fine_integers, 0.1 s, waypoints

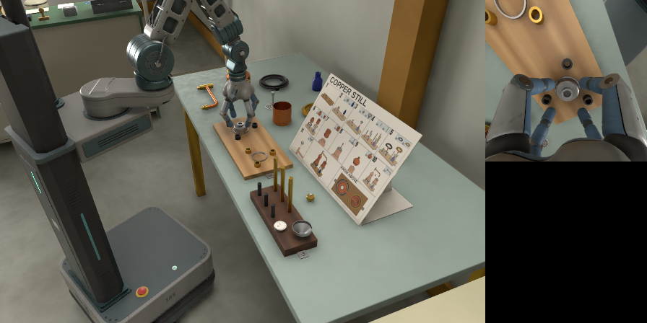R 450 -196 787, 1 -2 -100, 17 99 -1, 67, tips 0 -41 158, 44 0 158, 0 45 158, -42 0 158. Base. Camera -407 -1116 1534, 54 59 -60, 71 -70 -4
45006,-19629,78684,2690,31185,-235,6732,0,-4084,15759,4420,0,15799,0,4548,15825,-4241,0,15778,0,0,0

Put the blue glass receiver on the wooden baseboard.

57644,-19323,84100,2686,31122,-401,6339,0,-4130,15690,4161,0,15772,0,4183,15768,-4144,0,15724,-3,0,0
